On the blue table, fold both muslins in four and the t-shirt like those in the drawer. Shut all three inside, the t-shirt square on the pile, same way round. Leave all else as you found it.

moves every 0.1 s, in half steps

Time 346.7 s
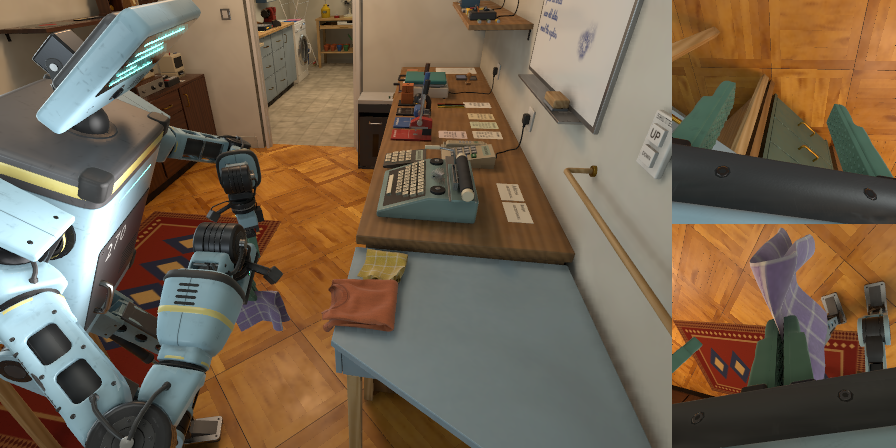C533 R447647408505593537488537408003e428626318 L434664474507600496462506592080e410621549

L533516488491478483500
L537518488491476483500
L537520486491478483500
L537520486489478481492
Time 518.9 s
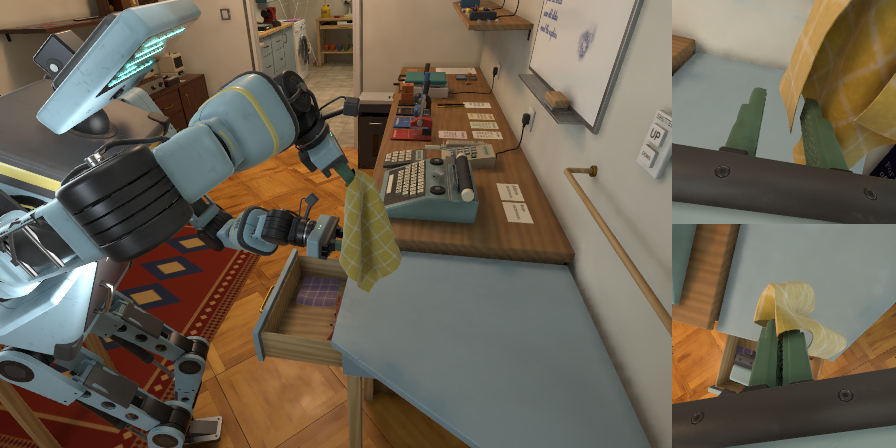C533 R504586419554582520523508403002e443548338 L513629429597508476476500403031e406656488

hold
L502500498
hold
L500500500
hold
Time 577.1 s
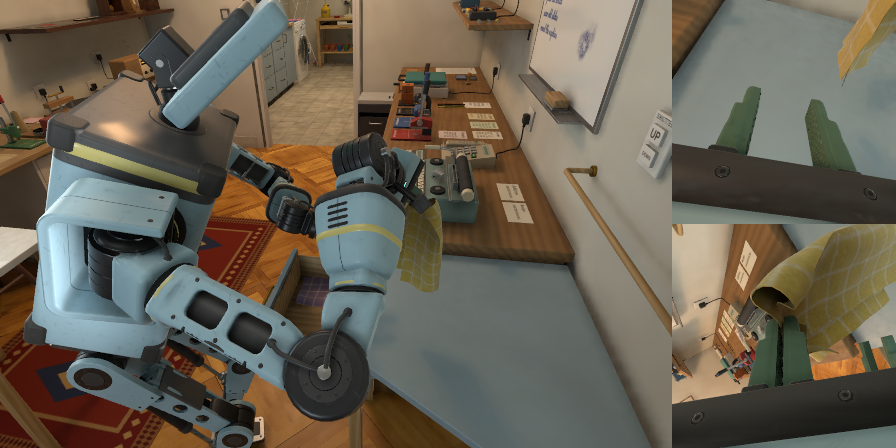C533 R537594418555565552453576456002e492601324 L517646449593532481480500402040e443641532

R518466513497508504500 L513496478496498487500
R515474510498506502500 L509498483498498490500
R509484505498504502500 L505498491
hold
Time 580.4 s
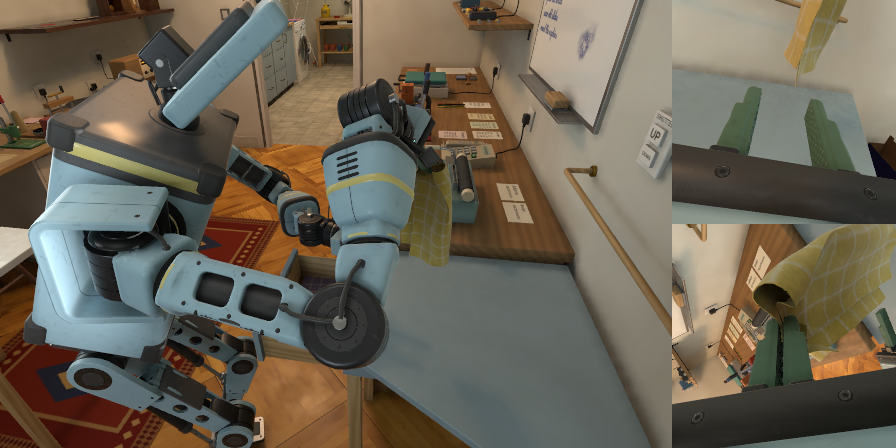C533 R539578419556567549450574456002e498590333 L526637438588492453453497412039e441643532

R500480500 L512484486492516485500e497508493
R500480500 L510484485492516483500e494512489
R500482500 L510486487494514485500
R500482500 L509486491494512487495
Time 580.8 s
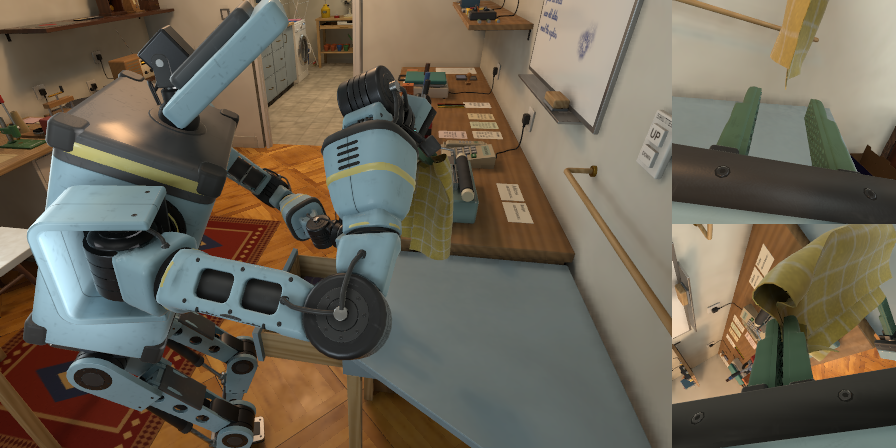C533 R539574419556567549450574456002e499587334 L529633435580480444443499418039e440645529

R500486500 L507488493494510489500
R500490500 L505494495497508491500
hold
R502498500
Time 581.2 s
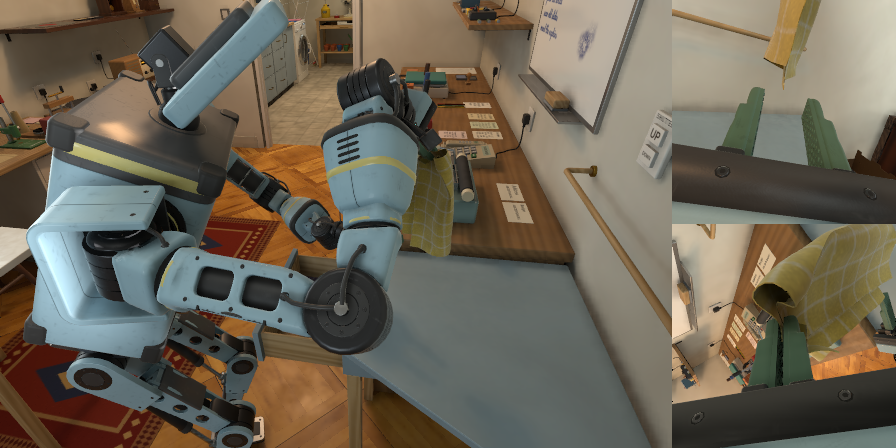C533 R539572419556567549450574456002e499586335 L529632434577475441439500421034e438648526

hold
hold
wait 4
L502498498496500497500
L507498497495500493491
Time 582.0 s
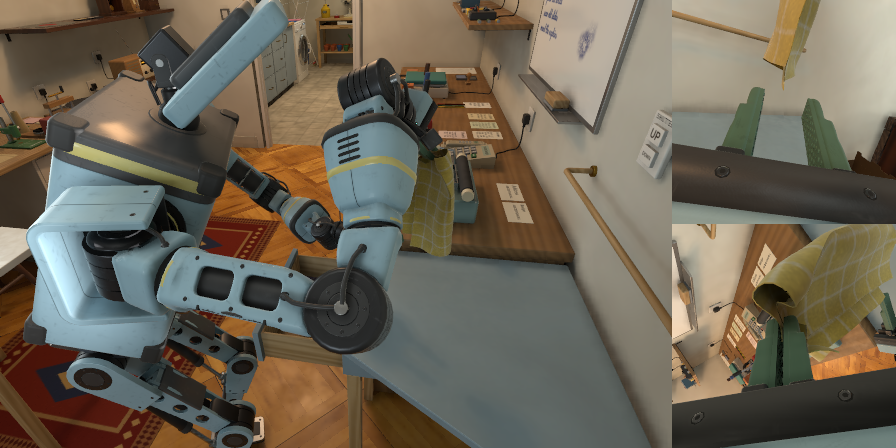C533 R539572420556567549450574456002e499586335 L529632434576473441439500421034e438648526

L513496496493500491500e508504485
L515492496490500488488e517500484
L515490492490500486500e524494485
L514490490490500486500
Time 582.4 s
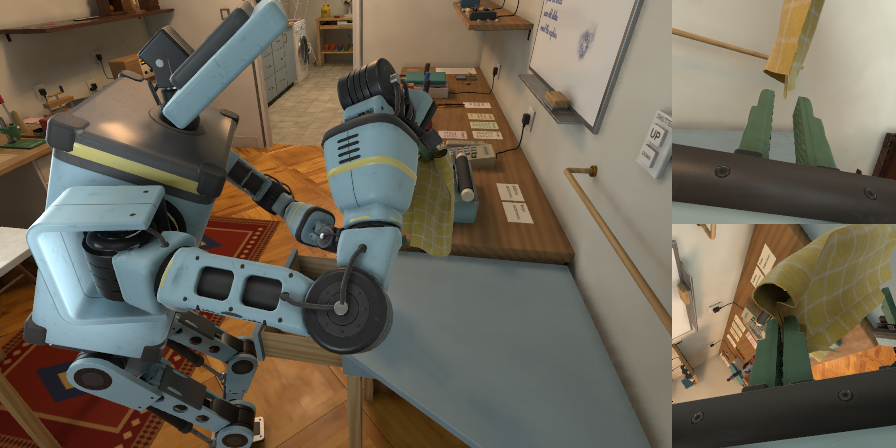C533 R539572420556567549450574456002e499586335 L532631433573463443439500421018e442648523

L516486490493500491500
L516488488
L516488486
L516486486500500500500
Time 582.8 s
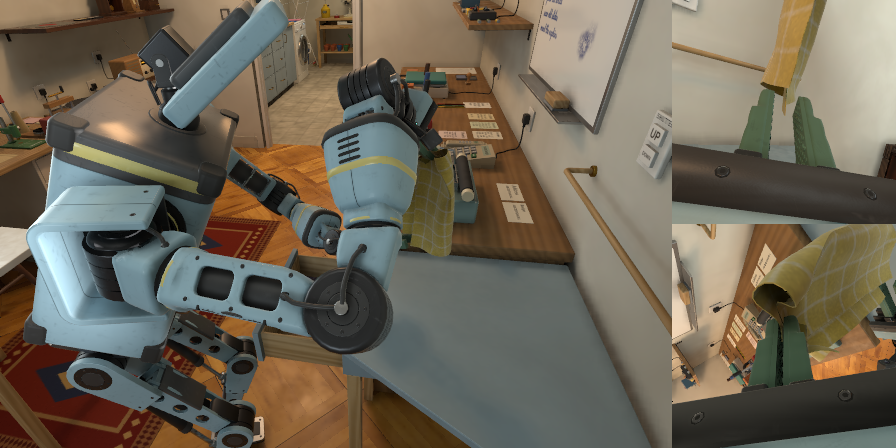C533 R539572420556567549450574456002e499586335 L536628430572458444439500421018e446647519

L516488488
L511492494
L505496497
hold
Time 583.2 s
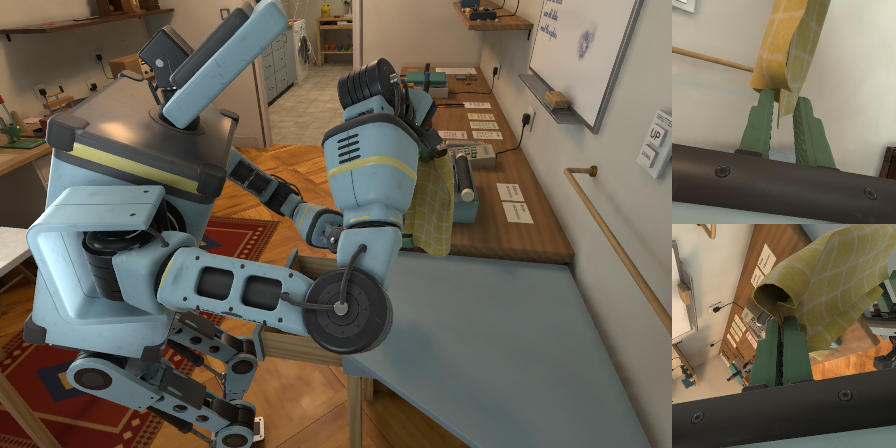C533 R539572420556567549450574456002e499586335 L538626429572458444439500421018e448646517

hold
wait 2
L502500502500500500494
L502500502500500500491
L504500503
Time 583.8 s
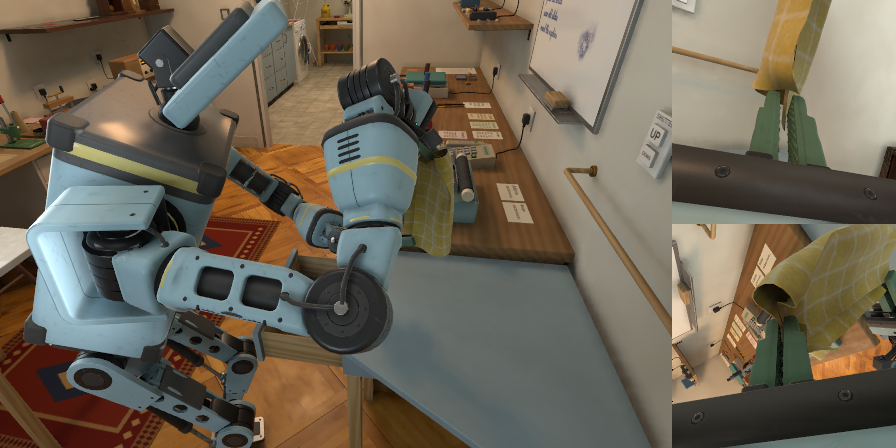C533 R539572420556567549450574456002e499586335 L538626429572458444439500421008e448646517

L504502503500500500491
L502500502
hold
hold
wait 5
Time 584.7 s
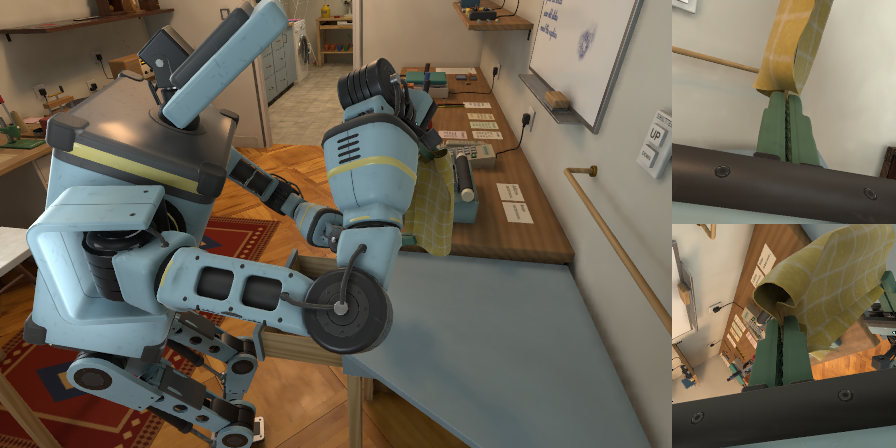C533 R539572420556567549450574456002e499586335 L539626429572458444439500421001e449646518

L500502500501498504500
L500502500503496509500
R498500500 L500500500502492512500
R498500500500498500500 L500500502504490517500e460538470
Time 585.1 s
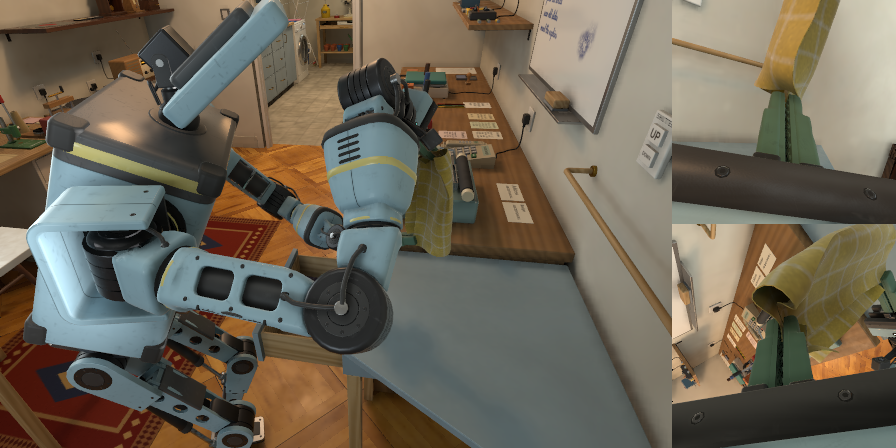C533 R539572420556567549450574456002e499586335 L539626429576463446441497419001e445650515

R498502498 L499498504504492517500
L500496502504494515500
R500502498 L500498500506492515500
R499502496502498500500 L502500502506490517500e530470527
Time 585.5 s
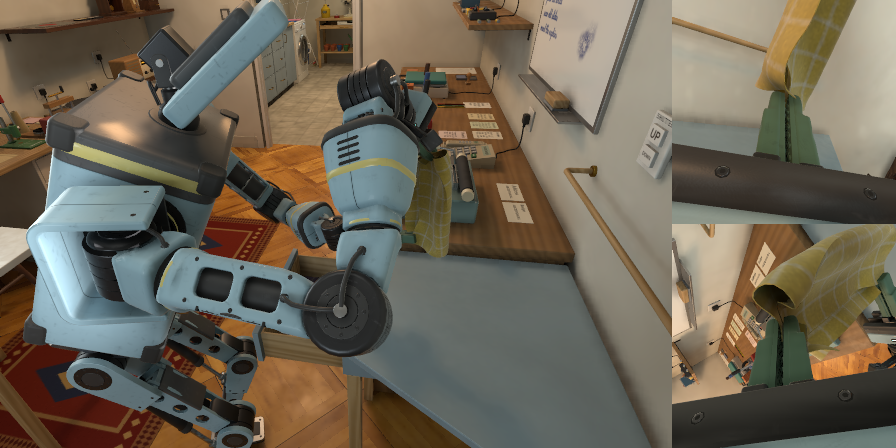C533 R539572419556567549450574456002e499586334 L539625430583475450447493416001e444650516

L502502502507490521500
R497502493500498498500 L500500502507488523500
R497502493 L502498502506488525500
R497504493500498500500 L502498502506488525500
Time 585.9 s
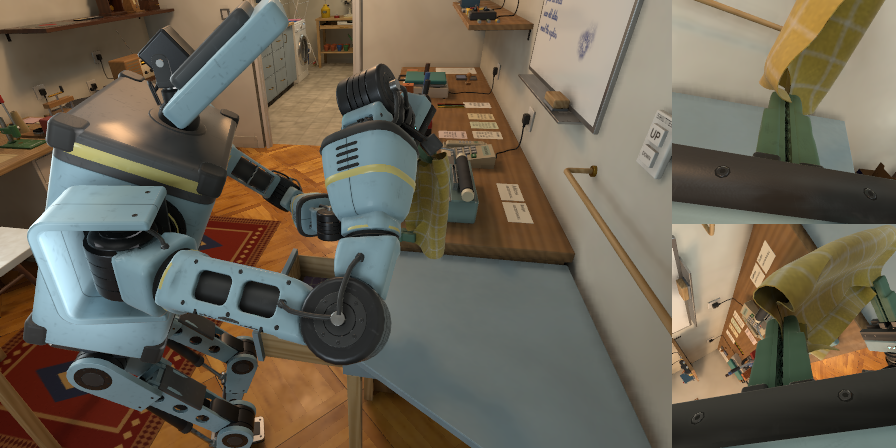C533 R538573418555566551451575455002e498587332 L539625430590492457456489411001e451643520

R497504493 L501496504507488523500
R497504493500498500500 L502496502507488523500
R497504491500496500500 L500494502507488523500
R495506491 L500494502507488523500
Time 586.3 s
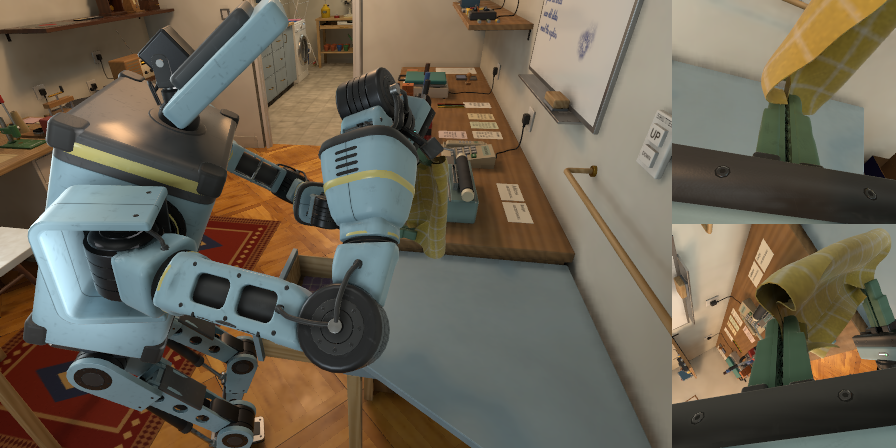C533 R538574416554566552452575454002e497588330 L539624431593510465466487407001e458637519

R495506491502498500500 L500494502507488523500
R495504491502498498500 L501492504511494520500
R496504487500496498500 L502490502516504513500
R494506485500496500500e489502478 L503488505519510507500e524456518
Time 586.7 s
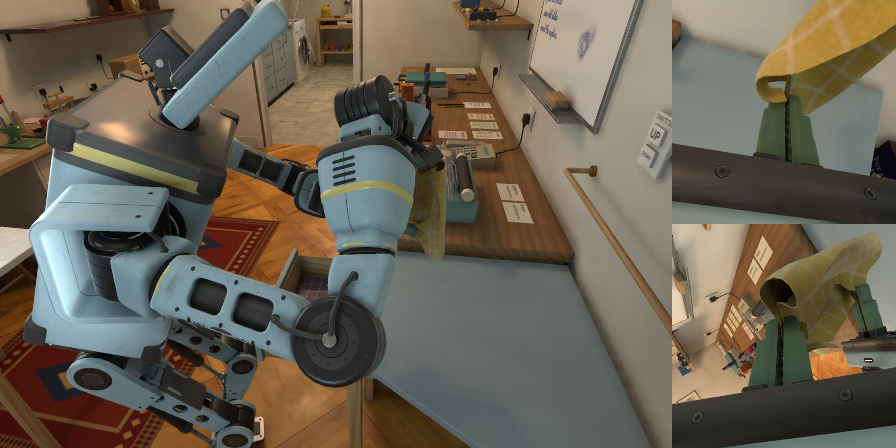C533 R537575414554565554454576454002e496590327 L539623431592526470471491405001e464632517

R494506485502496500500 L503486507522512503500
R493508481502496500500 L505484509524514504500
R491510478500496500500 L508484511522514503500
R491508476500496500500 L510482514522514503500
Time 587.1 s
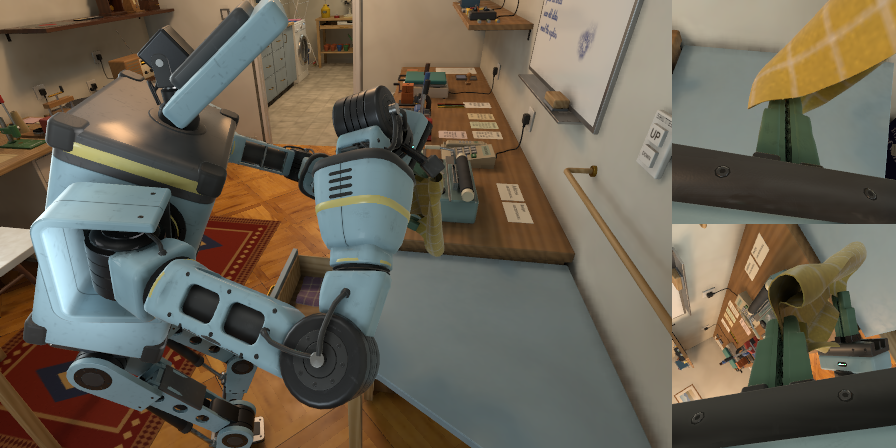C533 R535577410552565556455576453002e493592322 L540619433588534466462506408001e468622522

R492508474500496500500 L508482513524514504500
R492510474500494498500 L508482511524516504500
R492512474 L508480511522514503500
R491512476502496500500 L506480511522514503500
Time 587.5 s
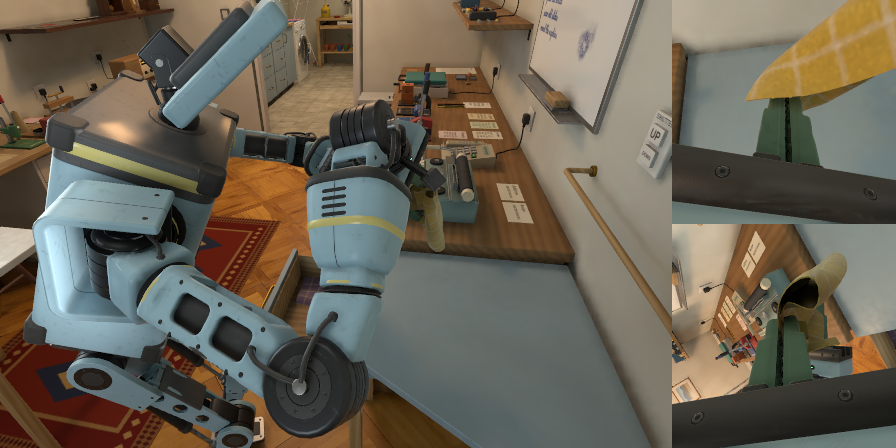C533 R533579404551564558458577452002e489594316 L542615436583542463452521415001e471611526

R491512478502496500500 L505482509524514504500
R491512478500496500500 L503482505522514503500
R493514481500494500500 L502482500522514503500e512450504
R493516481502494498500 L502482500524514504500
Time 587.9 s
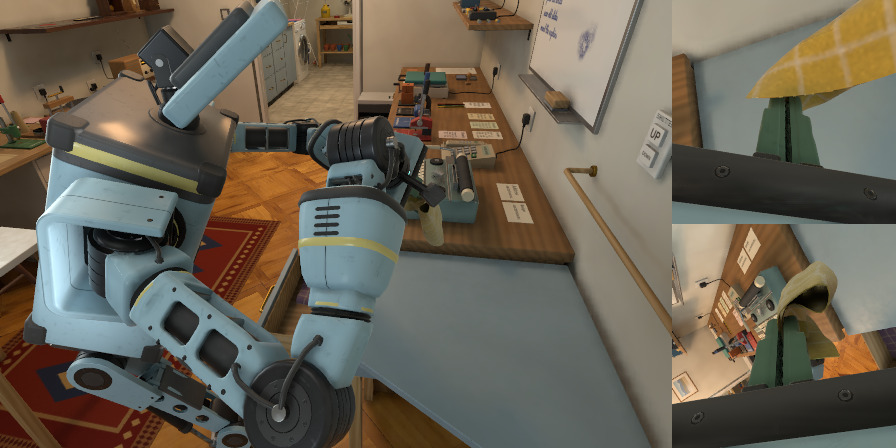C533 R531582400549563560460577451002e485597311 L543611437578550462442534426001e473601528

R493518481502496498500 L500482500524514504500
R493518481500496500500 L500482498522514503500
R492520483500494500500 L500480498522514503500
R494522483500494498500 L500482498521514505500
